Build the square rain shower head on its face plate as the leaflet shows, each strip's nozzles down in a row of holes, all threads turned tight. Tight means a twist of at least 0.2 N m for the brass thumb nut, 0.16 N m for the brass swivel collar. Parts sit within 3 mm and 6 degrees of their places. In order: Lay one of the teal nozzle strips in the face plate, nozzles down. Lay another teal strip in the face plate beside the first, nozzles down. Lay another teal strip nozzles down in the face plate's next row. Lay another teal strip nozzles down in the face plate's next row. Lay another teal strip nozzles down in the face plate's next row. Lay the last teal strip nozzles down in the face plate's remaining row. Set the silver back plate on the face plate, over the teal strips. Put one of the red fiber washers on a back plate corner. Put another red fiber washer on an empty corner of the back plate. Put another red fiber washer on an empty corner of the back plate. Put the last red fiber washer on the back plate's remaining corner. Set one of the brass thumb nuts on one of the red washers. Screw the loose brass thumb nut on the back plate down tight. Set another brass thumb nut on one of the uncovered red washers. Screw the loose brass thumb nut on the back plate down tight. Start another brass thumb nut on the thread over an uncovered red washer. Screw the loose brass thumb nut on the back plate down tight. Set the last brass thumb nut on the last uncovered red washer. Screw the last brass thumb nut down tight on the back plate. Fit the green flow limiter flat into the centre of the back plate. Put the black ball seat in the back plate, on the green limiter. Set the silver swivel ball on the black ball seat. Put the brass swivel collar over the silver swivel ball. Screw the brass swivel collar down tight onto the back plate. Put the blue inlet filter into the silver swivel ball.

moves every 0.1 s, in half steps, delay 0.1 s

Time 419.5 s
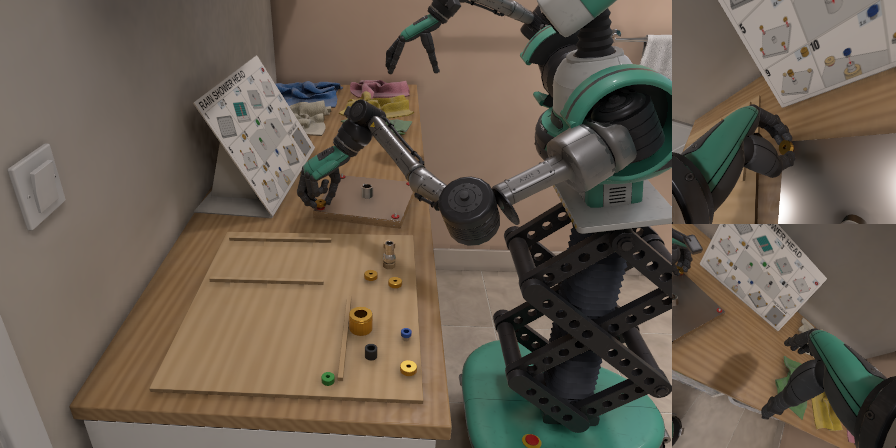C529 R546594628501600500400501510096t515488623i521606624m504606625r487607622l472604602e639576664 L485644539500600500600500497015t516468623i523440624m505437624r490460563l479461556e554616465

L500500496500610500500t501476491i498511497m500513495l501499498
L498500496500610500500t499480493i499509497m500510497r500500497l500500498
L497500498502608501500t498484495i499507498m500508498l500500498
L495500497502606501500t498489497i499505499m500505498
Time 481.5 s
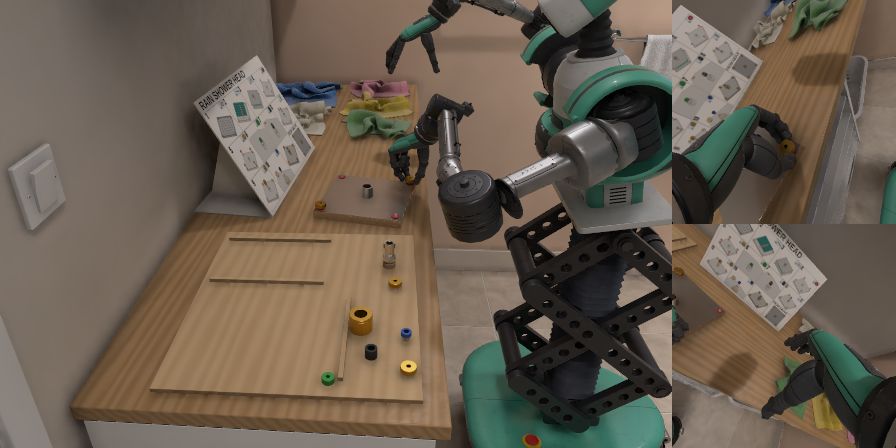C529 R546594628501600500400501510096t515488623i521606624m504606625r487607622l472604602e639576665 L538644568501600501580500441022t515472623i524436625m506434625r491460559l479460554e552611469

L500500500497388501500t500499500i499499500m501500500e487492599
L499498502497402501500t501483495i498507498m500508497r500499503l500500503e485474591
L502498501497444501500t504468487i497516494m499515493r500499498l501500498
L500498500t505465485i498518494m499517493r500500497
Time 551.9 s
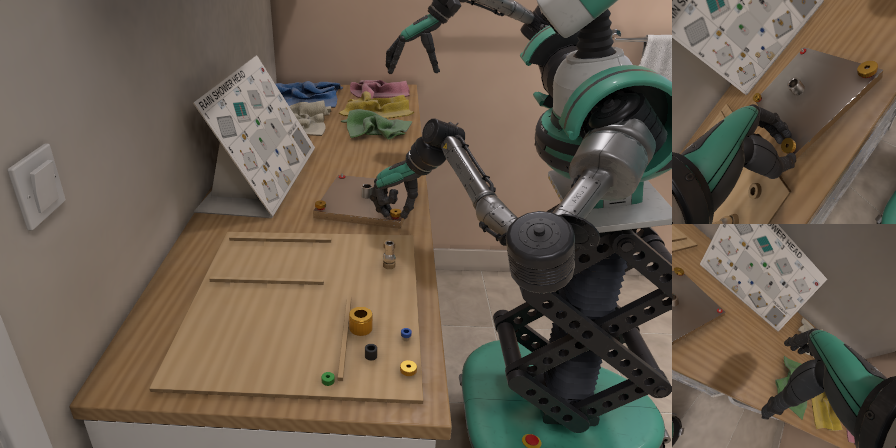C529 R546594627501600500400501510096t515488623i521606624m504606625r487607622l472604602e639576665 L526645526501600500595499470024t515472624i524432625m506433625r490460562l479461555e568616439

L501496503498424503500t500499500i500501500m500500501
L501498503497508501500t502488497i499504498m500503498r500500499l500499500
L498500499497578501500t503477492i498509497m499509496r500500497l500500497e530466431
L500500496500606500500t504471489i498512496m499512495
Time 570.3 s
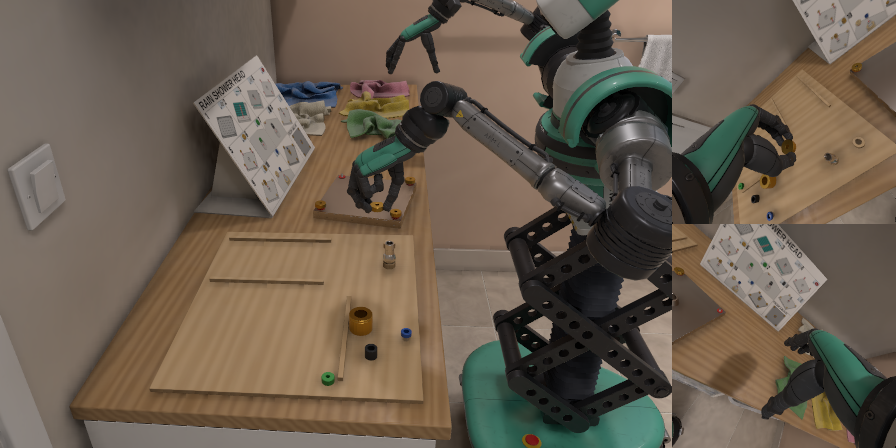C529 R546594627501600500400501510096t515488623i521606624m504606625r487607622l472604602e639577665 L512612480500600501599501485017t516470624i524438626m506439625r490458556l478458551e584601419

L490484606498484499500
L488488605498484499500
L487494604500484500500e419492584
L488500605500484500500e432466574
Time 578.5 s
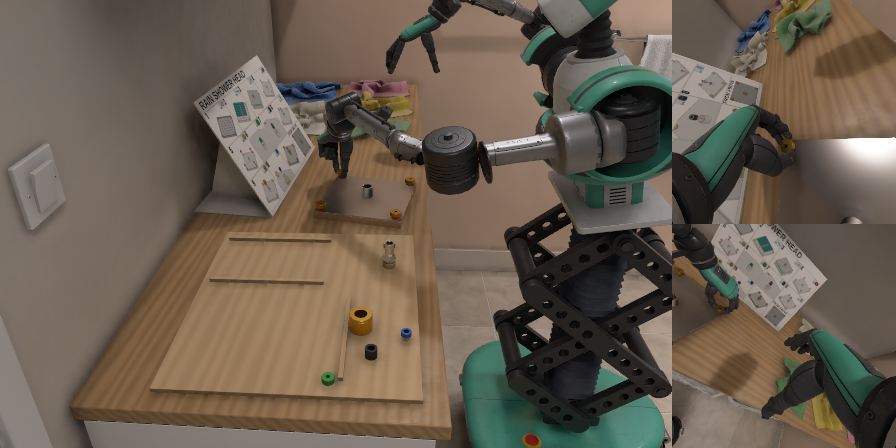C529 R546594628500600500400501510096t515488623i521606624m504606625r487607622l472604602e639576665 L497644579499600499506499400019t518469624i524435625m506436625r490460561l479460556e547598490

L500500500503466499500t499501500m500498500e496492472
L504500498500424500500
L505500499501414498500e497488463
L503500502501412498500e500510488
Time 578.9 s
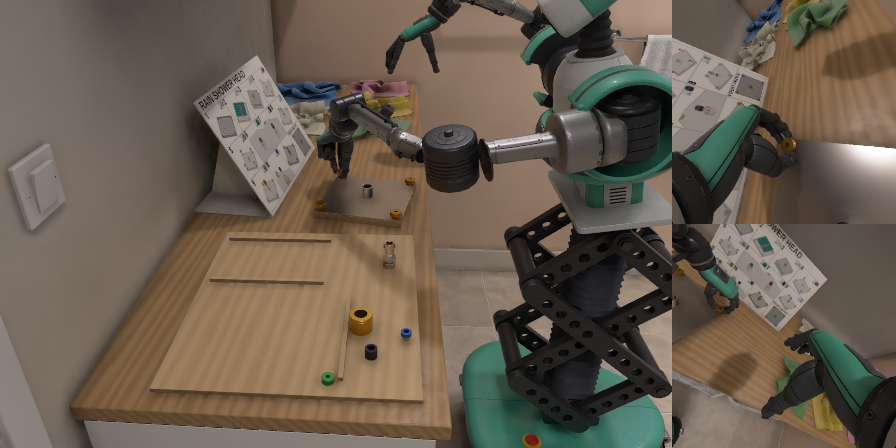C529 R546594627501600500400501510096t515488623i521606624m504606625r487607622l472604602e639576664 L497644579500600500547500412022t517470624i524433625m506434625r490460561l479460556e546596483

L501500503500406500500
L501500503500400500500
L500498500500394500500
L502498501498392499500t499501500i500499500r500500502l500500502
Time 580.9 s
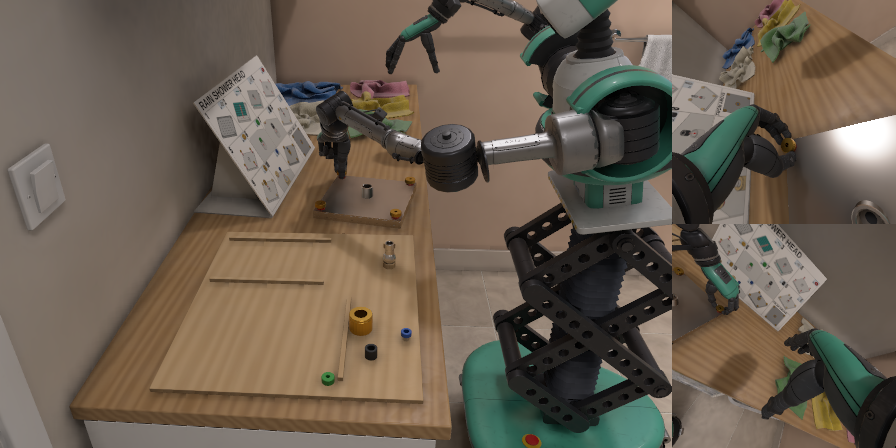C529 R546594628501600500400501510096t515488623i521606624m504606625r487607622l472604602e639576665 L496644579499600499507499400020t516470624i523434625m506436624r491460559l478460554e547599490

L503500499503416499500m500499500
L504500500501412498500e501506482
L503498502501408498500t500501500r500500501
L501500503500400500500t500502500i500501500r500500502l500500501
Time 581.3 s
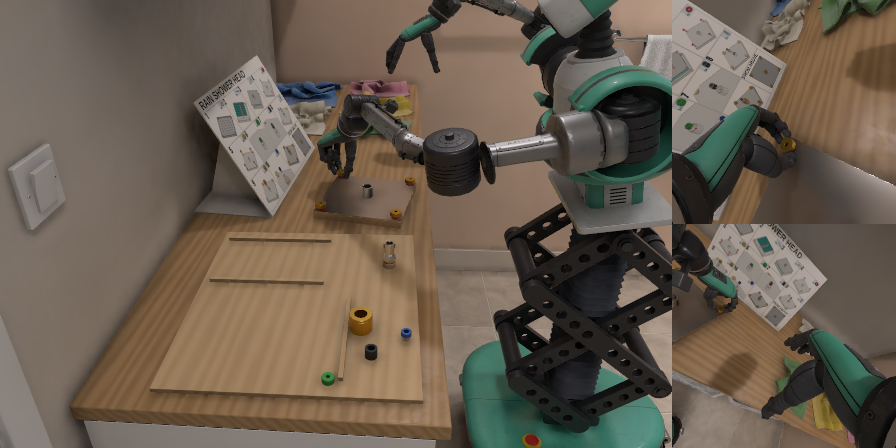C529 R546594627501600500400501510096t515488623i521606624m504606625r487607622l472604602e639576664 L497644579500600500571500430023t516471624i524432625m506435624r491460560l478460554e546598483

L501500503500396500500i500502500
L501500503500392500500m500499500r500500502l501501503
L502500501498390499500t499497501i500502501m501502501r499500505l501501505e513482594
L502500501498388499500i500503501e523472609
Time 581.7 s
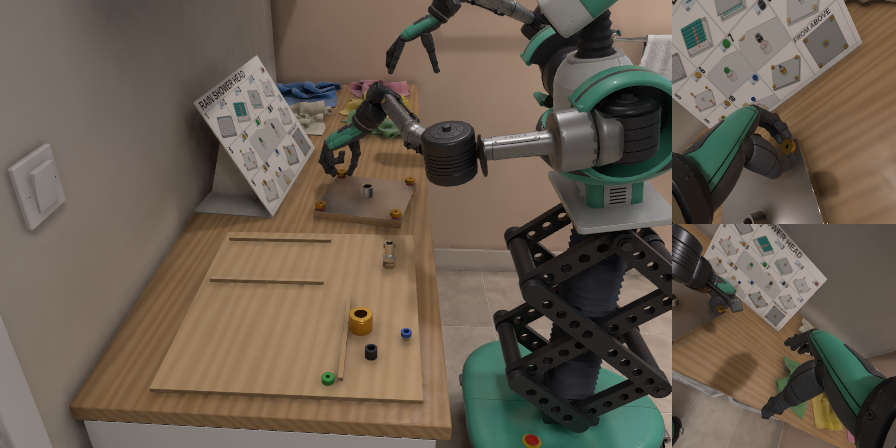C529 R546594627501600500400501510096t515488623i521606624m504606625r487607622l472604602e639576665 L497644579500600501600500502023t515473624i524434625m506434624r490460563l479461557e548596497

L502498501497430501500
L502500501497516501500t501494498i500502499m500501499
L499500497498582499500t501498499i500502500m500501500
L500498496499606497500t501498499i500501500m500502500
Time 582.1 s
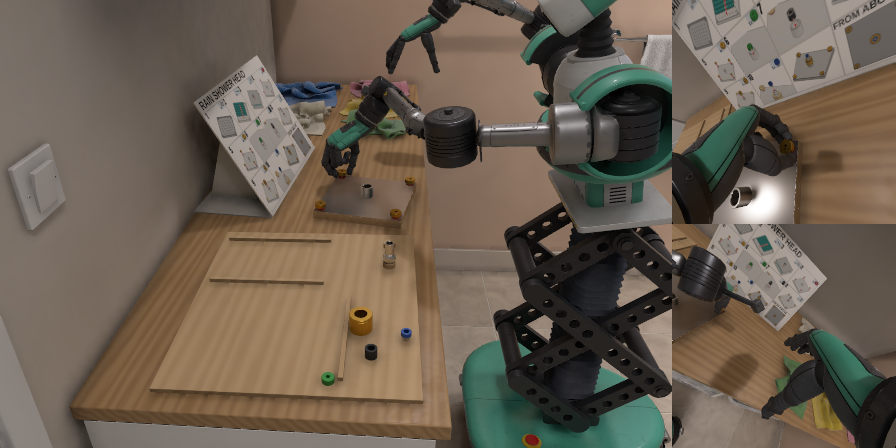C529 R546594628501600499400501510096t515488623i521606624m504606625r487607622l472604602e639576665 L497644580499600500599501513020t515471625i524436625m507436625r490460566l479461560e549594503

L500498496501610498500t499496499i500501500m500501500
L501500498500608500500t499490498i499504499m499503499r500500498l500500498
L500498500500604500500t500486496i499508497m499505497r500500497
L500498500503598499500t500488497m500504498l501500497e499506478
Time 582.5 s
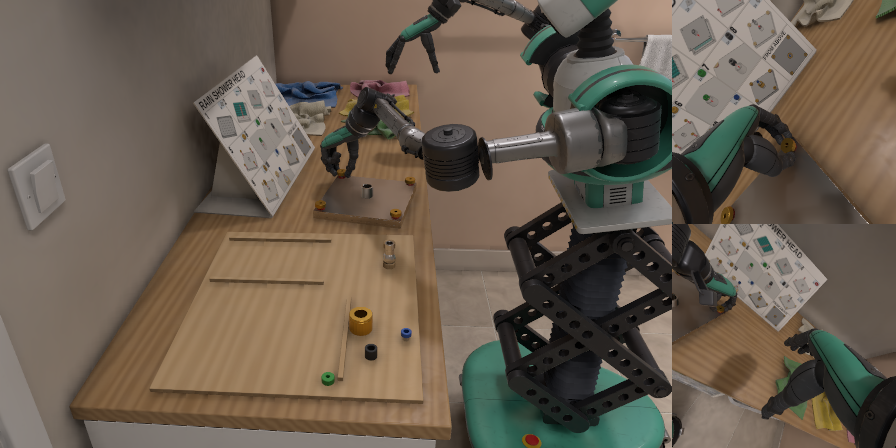C529 R546594627501600500400501510096t515488623i521606624m504606625r487607622l472604602e639576664 L497644579500600498572499430018t515469624i524435626m506437625r490460564l479461558e546597484

L500498500503592499500t501491498i499508498r500500498l501500498
L497498501503588499500t500497499i499503500m500501500r500499500l501500500
L497498501501588498500t500501500i500499500m500499500r500500502l500500501
L500498500501574498500t500501500i500499500r500500502
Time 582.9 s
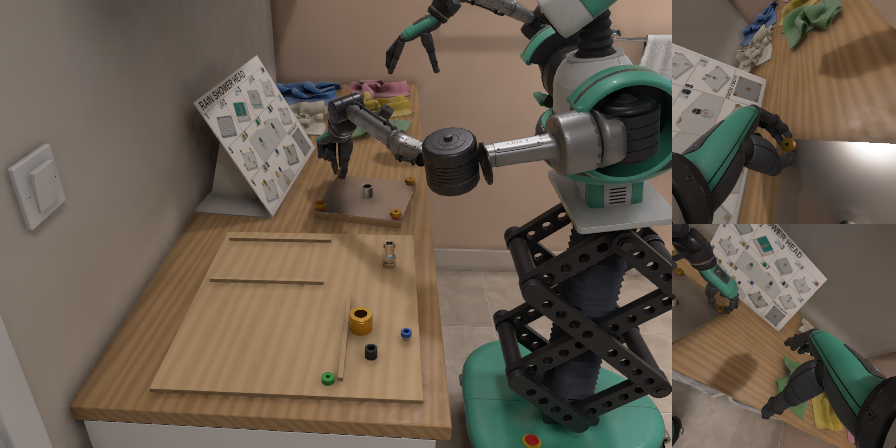C529 R546594627501600500400501510096t515488623i521606624m504606625r487607622l472604602e639576665 L496644579499600499520499402018t515469624i524434626m506437625r490460563l479461557e547599485

L502498501503542499500t500502500i500499500m500498500l500500501
Lt500503500i500498500m500497500
hold
hold
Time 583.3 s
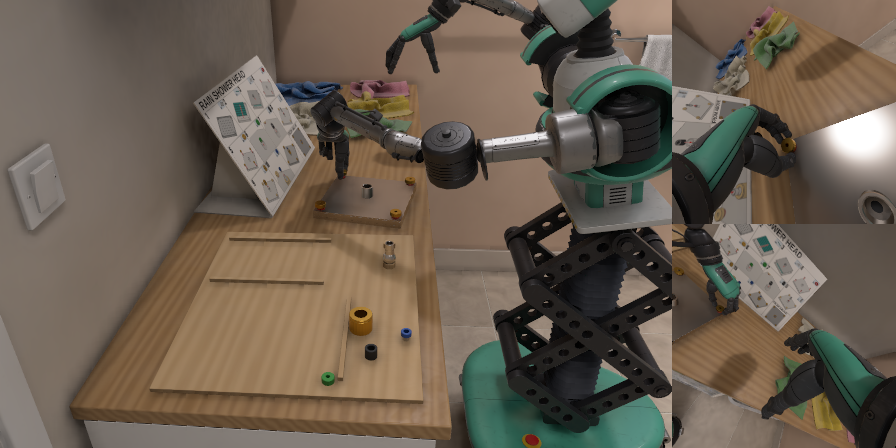C529 R546594627501600500400501510096t515488623i521606624m504606625r487607622l472604602e639576665 L497644579500600500493500400024t515472624i524432626m506434625r490460565l479461558e547599493

L502500501498462499500t500501500r500500501l500500501e494494464
L503500502498426499500i500501499
L505500499500414500500t500501500r500500501
L504498500502414501500e498496468
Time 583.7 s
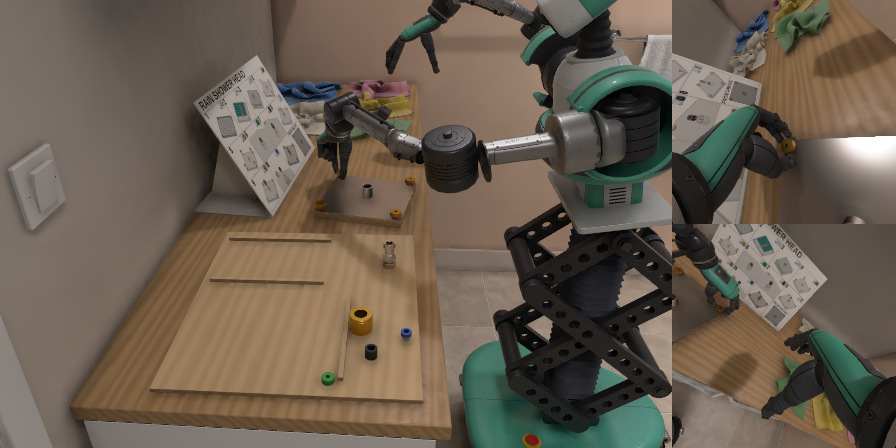C529 R546594628501600500400501510096t515488623i521606624m504606625r487607622l472604602e639576665 L497644579500600499529499404025t515473624i524432625m506433625r490460565l479461559e546598487

L503500502503410499500e501512494
L502500504501404498500
L501498503500398500500
L499498502498394499500
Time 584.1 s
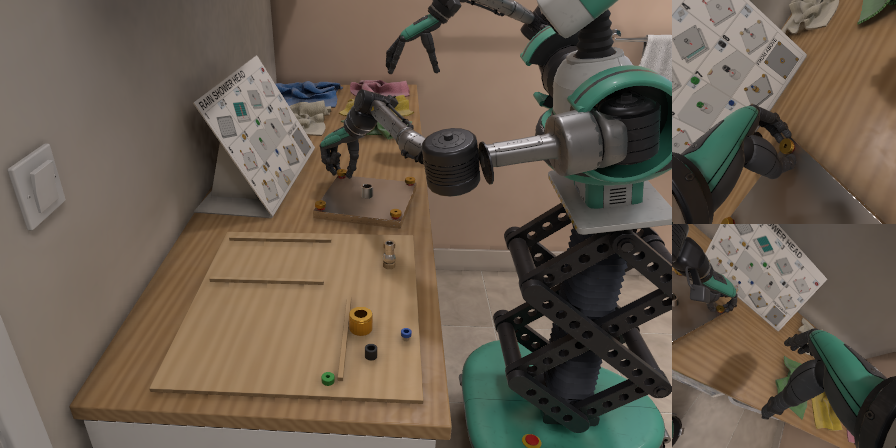C529 R546594627501600500400501510096t515488623i521606624m504606625r487607622l472604602e639576665 L497644580500600500588500453026t515474624i524432625m506433625r490460566l479461559e546598487

L502500501498390499500t500498500i500501500m500501500e511490586
L502500501497388501500t500496500i500504500m500504500e518474602
L500498500497398501500
L502498501497472501500t500499500i500501500m500500501e508490533
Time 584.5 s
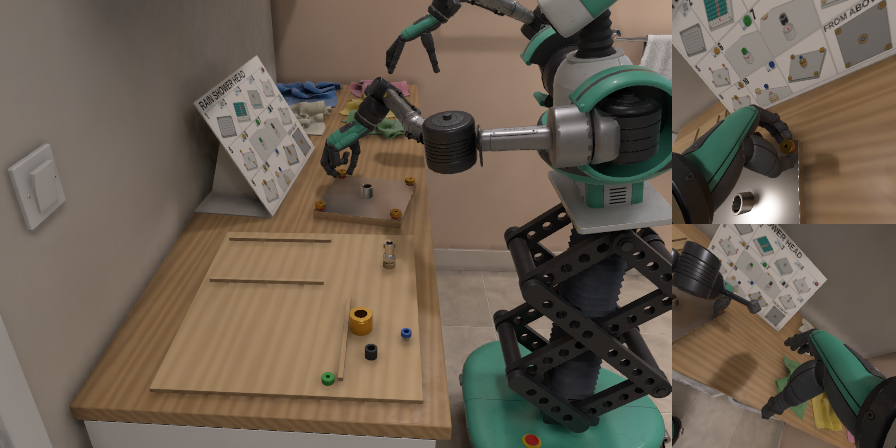C529 R546594628501600500400501510096t515488623i521606624m504606625r487607622l472604602e639576665 L497644580500600501595500531021t514472624i524435625m506436625r490460566l479461559e550595506

L503502499498558499500t501493498i499501499m500501499
L500502496498600499500t502483495i499506498m500507497r500500497l500500498
L501500494500608500500t502476491i498510497m500512495l501500497
L499498497501608498500t501474490i498511497m500512495r500500497
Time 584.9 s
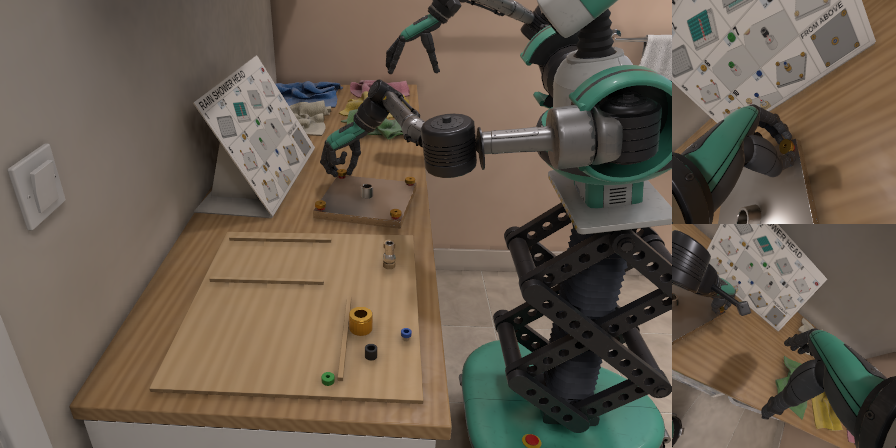C529 R546594627501600500400501510096t515488623i521606624m504606625r487607622l472604602e639576664 L497644580500600500596500472017t517468623i524436624m506436625r490460564l479461557e546596491

L498498499501606498500t500477491r500500497l501499498
L498498499500600500500t500479492i499510497l500500498e500506465
L498498499502594501500t500480492i499509497m499510496r500500497l500500498
L497498501503590499500t500488496i499505498m500506497r500500499e502508513
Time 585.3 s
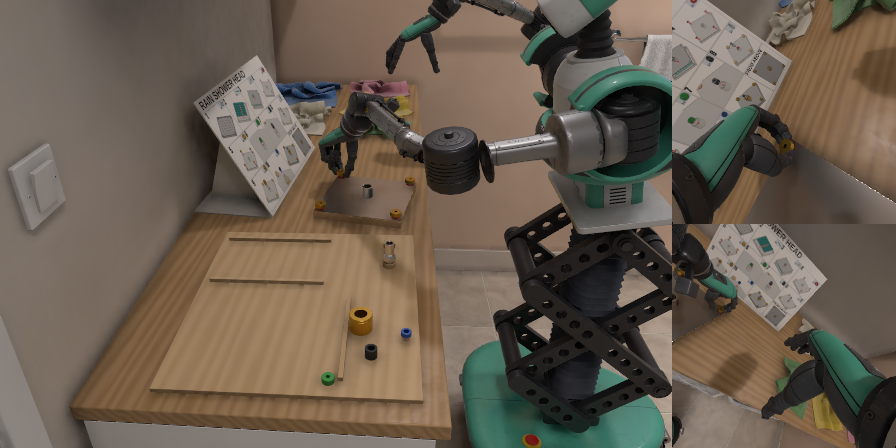C529 R546594627501600500400501510096t515488623i521606624m504606625r487607622l472604602e639576665 L497644580499600499551499414016t516468624i524437624m506436625r490460561l479460555e546598483

L497496501501590498500t500498500i499501500m500501500r500500501l500500501
L495496501501582498500t500501500i500499500m501499500
L497498501503524499500t499501500i500499500m500498500
L502498501503456499500i500499500m500498500
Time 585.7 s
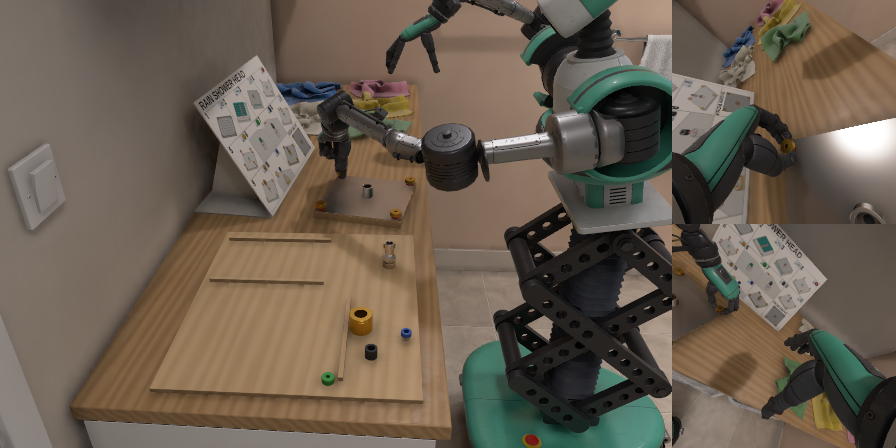C529 R546594628501600500400501510096t515488623i521606624m504606625r487607622l472604602e639576665 L497644580499600499507499400021t518471624i523436625m507435625r490460561l478460556e547599490

L503500499501422498500t499499499m500499500e494484452
L504500500501414498500e497490470
L503500502501412498500e502510492
L501500503500404500500
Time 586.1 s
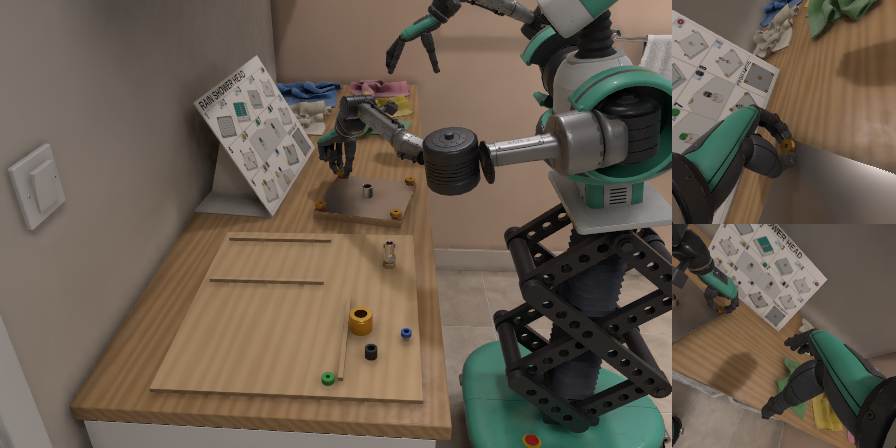C529 R546594627501600500400501510096t515488623i521606624m504606625r487607622l472604602e639576664 L497644579500600500563500422022t516471623i523434625m507434625r490460562l478460556e546598483

L501500503500398500500
L502498501500394500500
L500498500498390499500t499503501m500500501r500500505l500501504e511492583
L499500502498388499500t499499500m500501500e515474603
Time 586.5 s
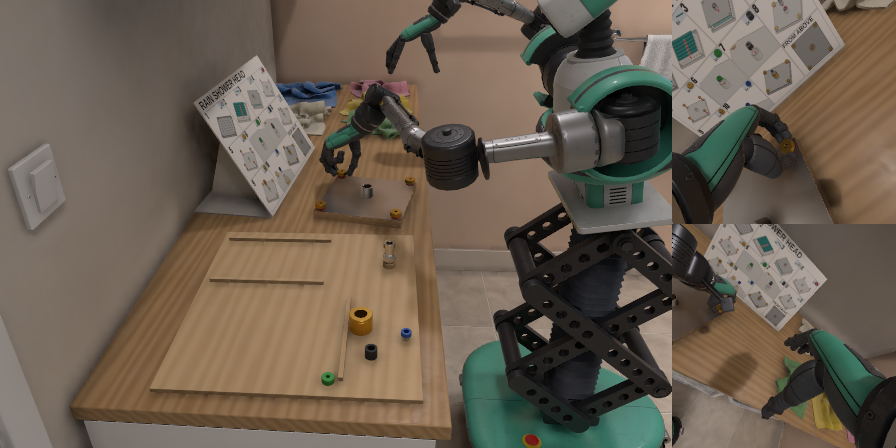C529 R546594627501600500400501510096t515488623i521606624m504606625r487607622l472604602e639576665 L497644580500600501599500490022t516472624i523434625m507434625r490460563l478461557e547598495

L501500503498394499500t501483495i499508498m499508497r500499501l501500501
L502498501497462501500t503467487i498516495m499516493r500500497l501499497
L503500499498550499500t505462482i498518493m499517492r500500497l501499497e486494454
L500500496498598499500t505467485i498515495r500500497l501500498
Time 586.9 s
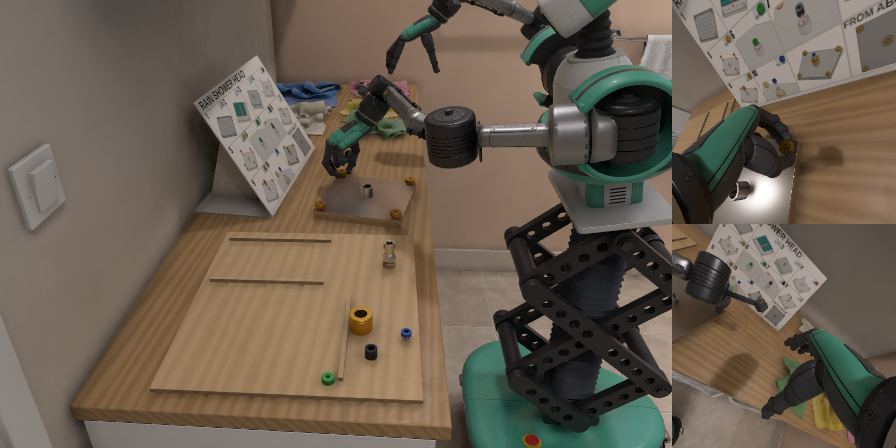C529 R546594628500600499400501510096t515488623i521606624m504606625r487607622l472604602e639576665 L497644580499600500599500515016t515468623i523438624m506437624r490460563l479460556e548595501

L500498496498610499500t504468486i498514495m500515493r500500497l500500498
L499498497498610499500t503472489i498513496m500513495l500500498
L501500498501606498500t501476491i499511496m500511496r500500497l500500498e495506439
L501500498501600498500t500482494i499508498m499508497l500499498e498498461
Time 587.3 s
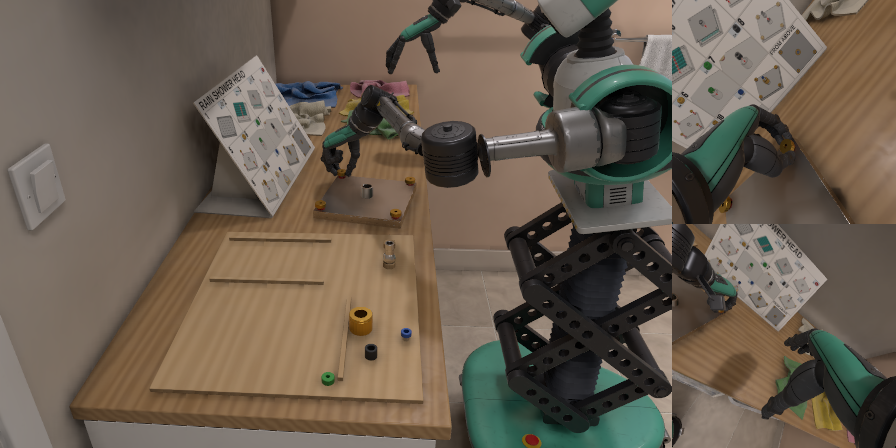C529 R546594628501600500400501510096t515488623i521606624m504606625r487607622l472604602e639576664 L497644580500600499579500438016t516468623i524438625m507437624r490460560l479460554e546596485

L498500499501594498500t499487496i499506499m499506498r500499497l500499498e498496487
L497498501501590498500t500492498i499504499m500504499r500500499l500500499
L497498501503588499500t500498500i500501500m501501500r500500501l500501501
L497500501503586499500t500500499i500500499m501499500
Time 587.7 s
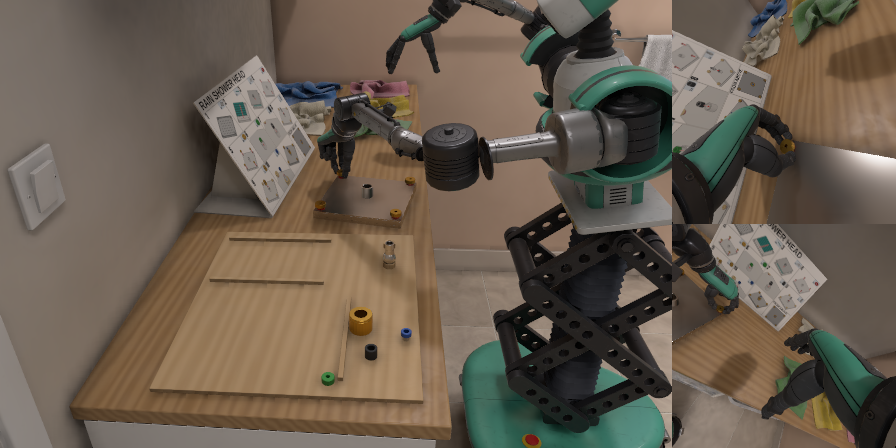C529 R546594628500600500400501510096t515488623i521606624m504606625r487607622l472604602e639576665 L497644580499600499522499403018t516470624i524437625m506436625r490460558l478460553e546597486

L500500500501538498500t500500499i500499500m500498500
L502500501501468498500t499501500i500498500m500498500e497490475
L501498498501424498500t499501500i500497500m500497500
L504498498501414498500m500499500e497484463
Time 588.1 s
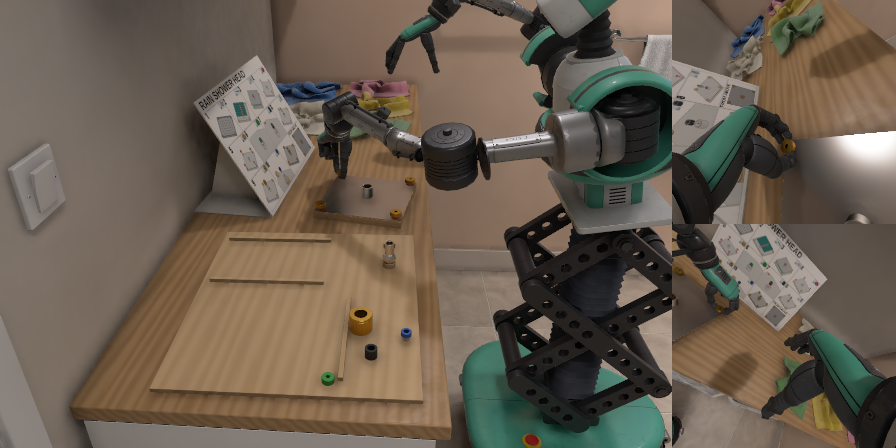C529 R546594627501600500400501510096t515488623i521606624m504606625r487607622l472604602e639576665 L497644579500600499532499405022t516472624i524434625m507434625r490460559l478460554e546596485

L503500502501412498500e503510488
L502500504500406500500e503518514
L501500503500400500500i500501500
L499498502500394500500t500501500r500500501l500500501
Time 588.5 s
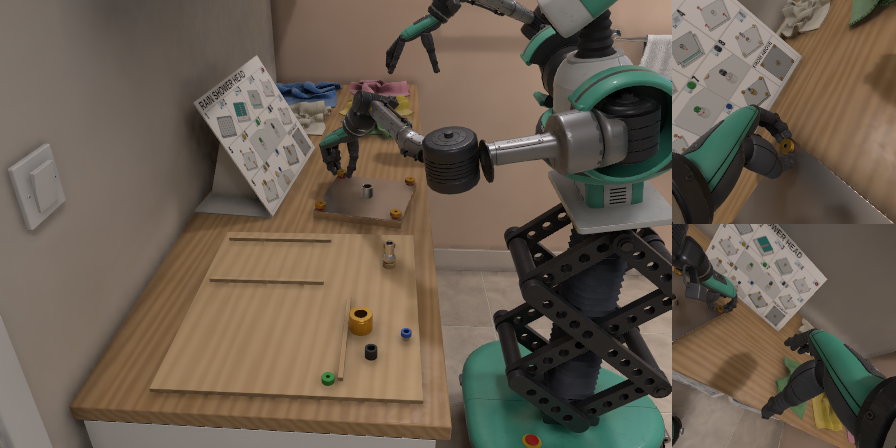C529 R546594628501600500400501510096t515488623i521606624m504606625r487607622l472604602e639576665 L497644580500600500585500448024t516472624i524434625m507434625r490460559l478460554e546597486

L501500503500390500500t499501500i500498500r500500504l501500503
L502500501498388499500t499497501i500503501m500503501r500500507l501501506e517490599
L502500501497390498500e526474611
L502498501497446501500m500503500l500500503
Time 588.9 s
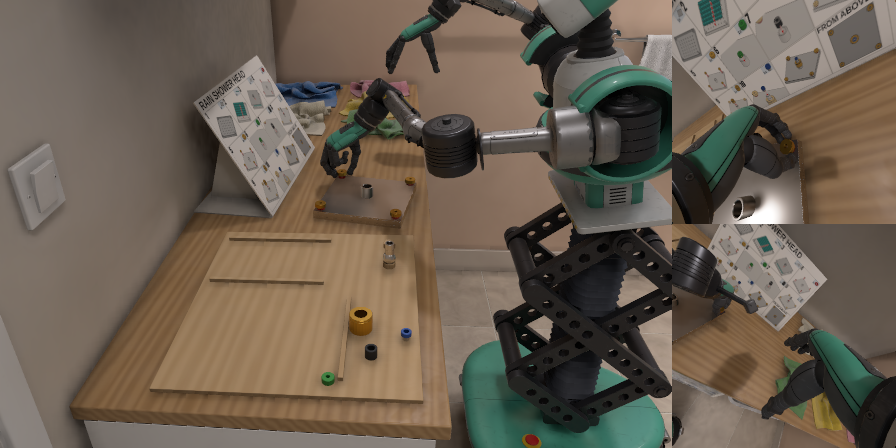C529 R546594628501600500400501510096t515488623i521606624m504606625r487607622l472604602e639576665 L497644580500600501596499527021t515472625i524435626m507435626r491460565l479461559e549595505

L503500499497534501500t501495498i499501499m500503498
L500500496498592499500t501489496i499503498m499506497r500500497l500500498
L500500496500608500500t500490497l501500497
L501498498500610500500t499489497i499504499m500505498
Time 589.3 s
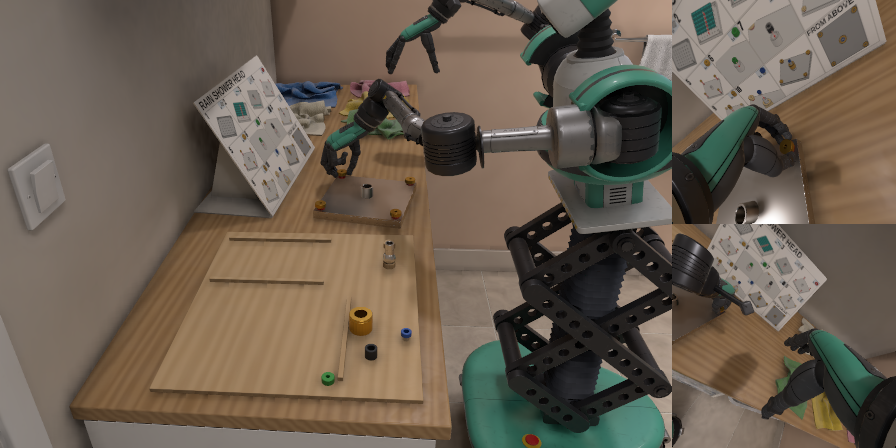C529 R546594627501600500400501510096t515488623i521606624m504606625r487607622l472604602e639576664 L497644580500600500598500478018t517469624i524436625m506437625r491460564l479461558e547596492

L501498498501608498500t499483495i499508498m500508497r500500497l501500497e494504436
L500498500501602498500t499481493i499509497m500509496
L498498499503594499500t499482494i499510497m500511496r500500497l500500498e499504483
L498496499503588499500t499487496i499507498m500508497
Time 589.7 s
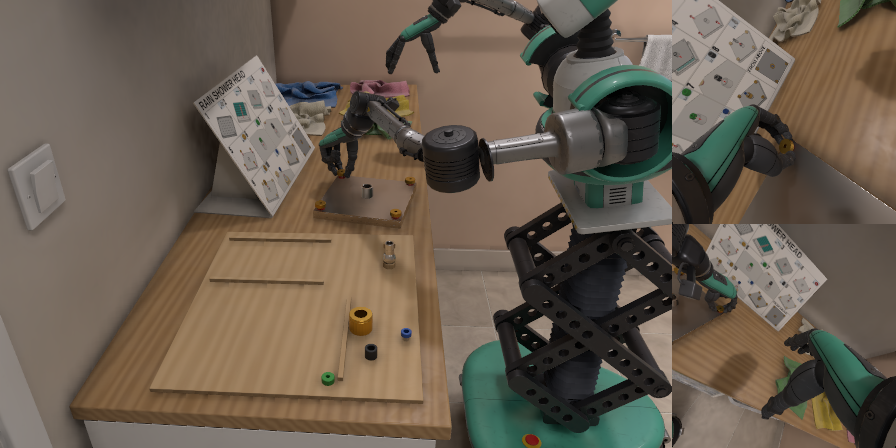C529 R546594627501600500400501510096t515488623i521606624m504606625r487607622l472604602e639576665 L497644580500600499555499416016t516468624i524437625m506436625r491460561l480461555e546597483

L497496501503588499500t500496499i499502500m500503499r500500501
L496496500500588500500t501500500i500499500m500499500l500500501
L497496501501548498500t500501500i500498500m500498500
L502498501501478498500t499501500i500498500m500497500
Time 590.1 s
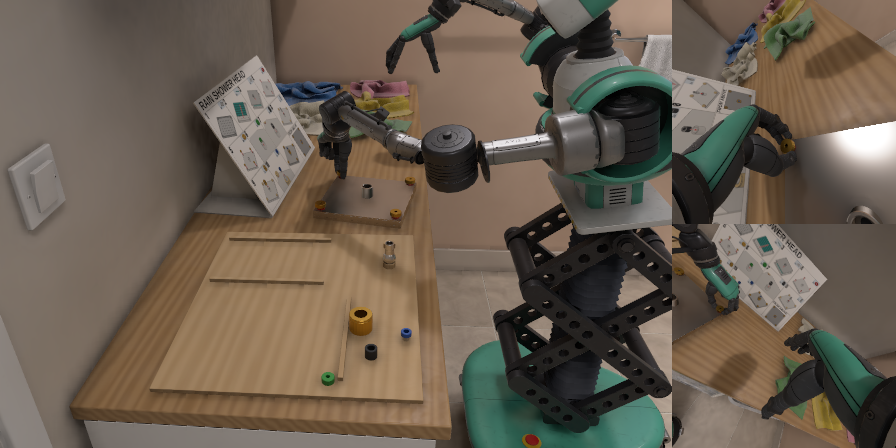C529 R546594628501600500400501510096t515488623i521606624m504606625r487607622l472604602e639576665 L497644580500600499504499400020t518471624i524435625m506435625r491460562l479461556e547599490

L503500499501430498500e494484452
L503500499503416499500
L503500502501412498500e500504484
L503500502500408500500i500501500
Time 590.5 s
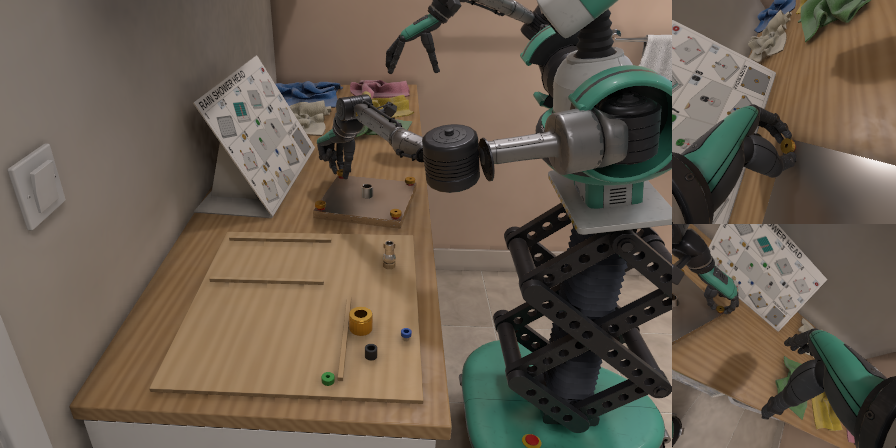C529 R546594627501600500400501510096t515488623i521606624m504606625r487607622l472604602e639576664 L497644579500600500558500418022t516471624i524434625m506433625r491460562l479461556e546597483

L501500503500400500500t500501500
L499498502500394500500t499502500i500499500r500500502l500500502
L501498503498392499500i500499500
L501500503498390499500t499498500i500503500m500504500r499500504l500500503
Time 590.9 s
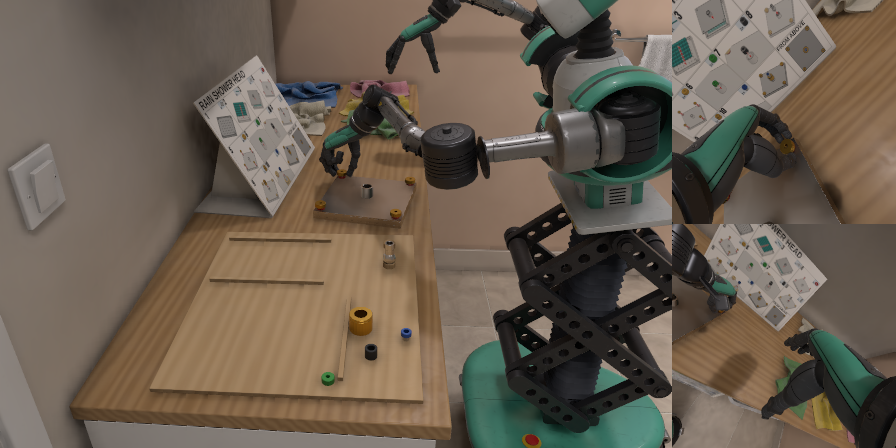C529 R546594627501600500400501510096t515488623i521606624m504606625r487607622l472604602e639576665 L497644580500600501598500482024t516472624i524433625m506433625r491460563l479461557e547597493

L502502501498388499500t500492498i499504499m500503499r499499502e526482609
L503500499496410500500t502479493i499510497m500509496r499499499l500499499
L503496499497454501500t503471489i498513495m500512494r500500497l501500497
L501498498498486499500t504473490i498512496r500500497l501500497e505492519
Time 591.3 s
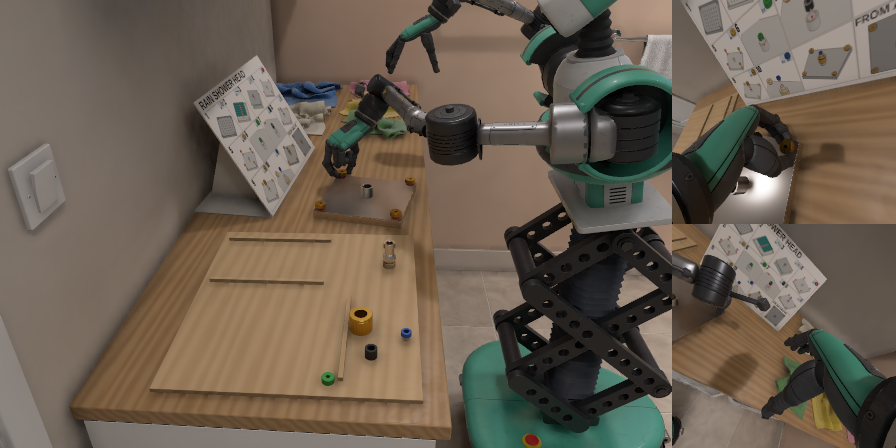C529 R546594628501600500400501510096t515488623i521606624m504606625r487607622l472604602e639576665 L497644580499600500591500542016t515468623i524437624m506436624r490460564l479460557e551595510

L501498498r500500497l501499498
Lt504476491m499511496r500500497l500500498
Lt503479492i499510497m499509497l500500498
L501498498500520500500t503482494i499509498m499508498r500499497l500500498
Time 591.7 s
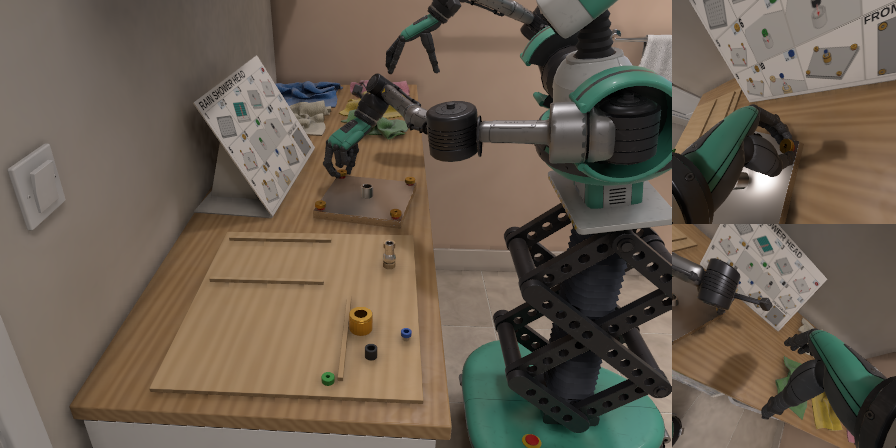C529 R546594628501600500400501510096t515488623i521606624m504606625r487607622l472604602e639576665 L497644580500600500591500542016t515468624i523437625m506436624r490460560l479460554e551594511

L501498498500564500500t502484495i499508498m500507498r500499497l500499498
L502498497500596500500t501486496i499507498m500506498l500499498e471500401
L502500497501608498500t501488496i499506498m500505498r500499498l500499498
L502500497501610498500t500490497i499505498m500503498
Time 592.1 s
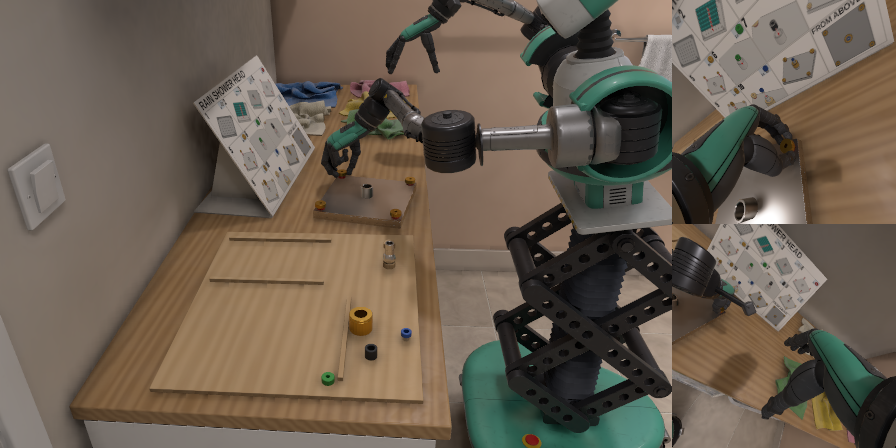C529 R546594627501600500400501510096t515488623i521606624m504606625r487607622l472604602e639576664 L497644580500600499598500482017t517468624i524436625m506437625r490459557l478459552e546594493

L502500497501608498500t499492498m500503499r500499499l500499499e495506427
L502498497502604501500r500499499e498498450
L502498497502596501500t499488496i499509498m500507498
L500498496503590499500t500488496i499508498m500507497
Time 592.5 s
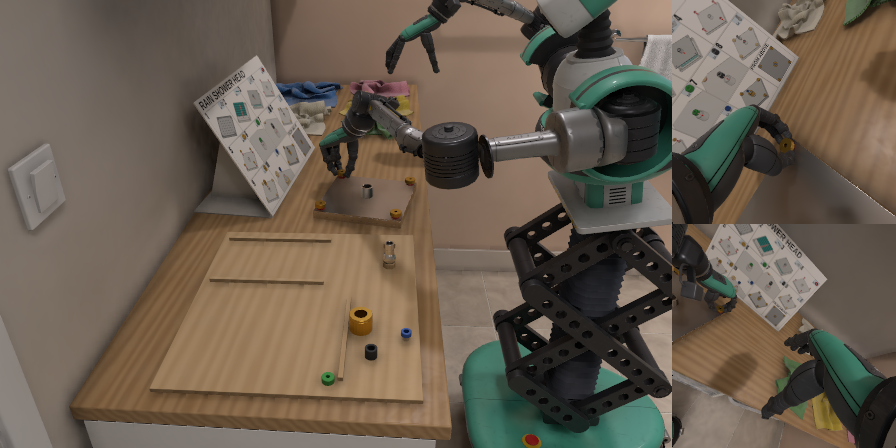C529 R546594628501600500400501510096t515488623i521606624m504606625r487607622l472604602e639576665 L497644579499600499558499419017t516467624i524435625m506435625r490458556l478458551e546595482

L499498497501588498500t500495499i499504499m500503499
L499498497501588498500t500501500i499500500m500500499
L499498497503562499500t500502500i500499500m500499500
L501498498503494499500t500503500i500499500m500498500e498494492
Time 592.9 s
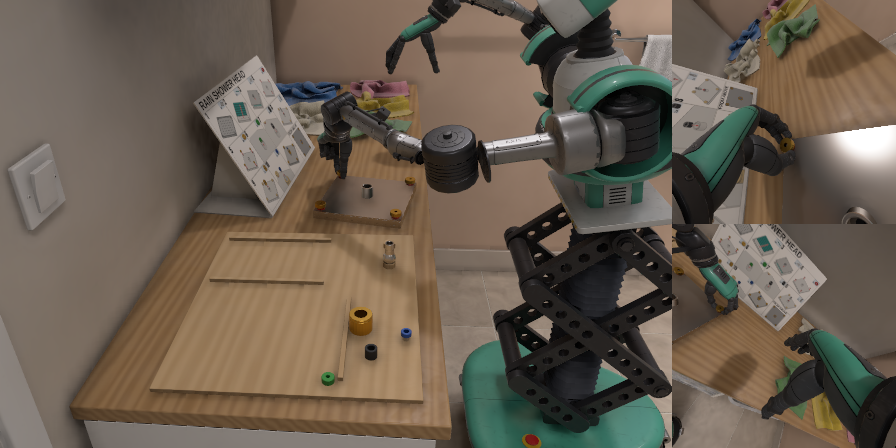C529 R546594628501600500400501510096t515488623i521606624m504606625r487607622l472604602e639576665 L497644579500600500504500400020t516469624i524433626m506434625r490458556l478458551e547599489

L502500501500438500500
L503500499500416500500i500499499
L502500501501412498500e500500481
L499500502501410498500m500501500e502520504
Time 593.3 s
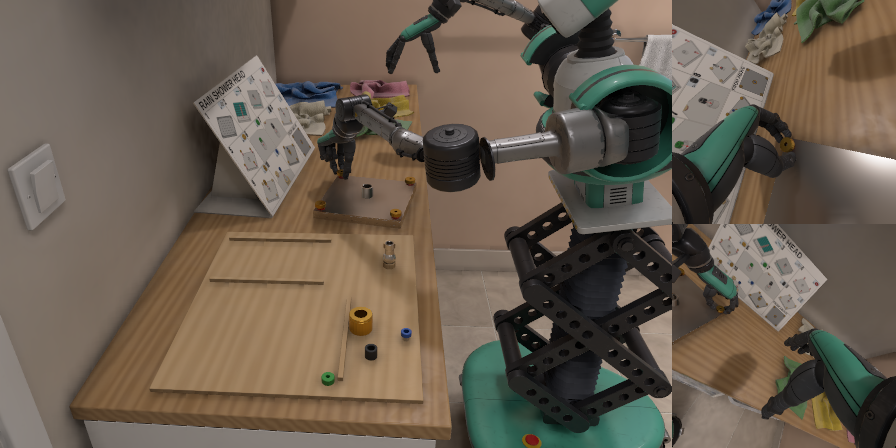C529 R546594627501600500400501510096t515488623i521606624m504606625r487607622l472604602e639576664 L497644579500600500555500417023t516470624i524432625m506432625r490458556l478458551e546596482

L501500503500402500500
L501500503500396500500i500501500
L501498503500392500500t500501500r500501502l500501501
L501500503498390499500t499502501i500501501m501504500r500502510l501503509e513486592
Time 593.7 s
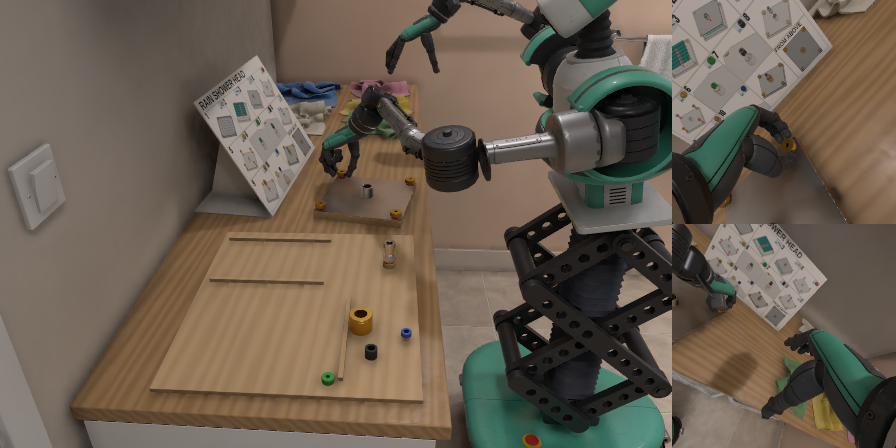C529 R546594627501600500400501510096t515488623i521606624m504606625r487607622l472604602e639576665 L497644579500600501598500478023t516471624i524433625m506433625r490458556l478458551e547598491

L501500503498390499500i500503501e519472607
L502498501497416501500
L503500499497498501500t500496499i499500500
L501500498498574499500t501489498i499503499m499504499r500500499l500499499
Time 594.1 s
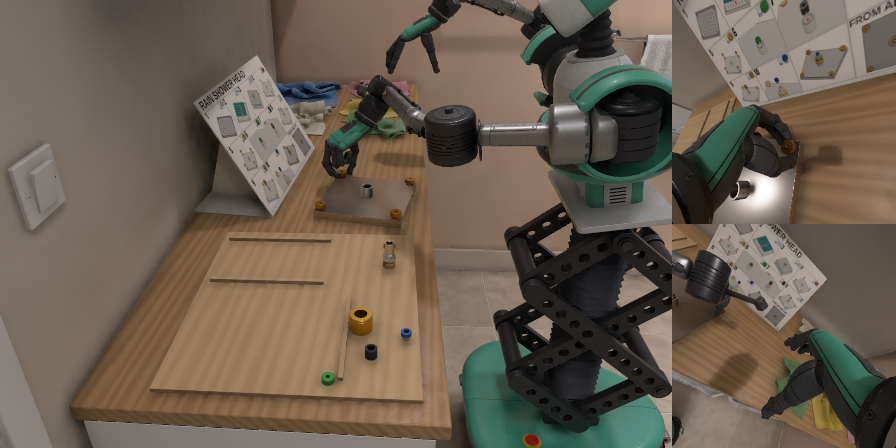C529 R546594628501600499400501510096t515488623i521606624m504606625r487607622l472604602e639576665 L497644580499600500597501525022t515473625i524435626m507436625r490460566l479461560e549595504

L500500496498606499500t501484495i499506498m499507497r500500497l501500497
L502500497498610499500t501482495i499508498m499508497l501500497
L501500498500608500500t499484495i499506498m500507497r500500497l501500497
L499498497501604498500t498487496r500500497
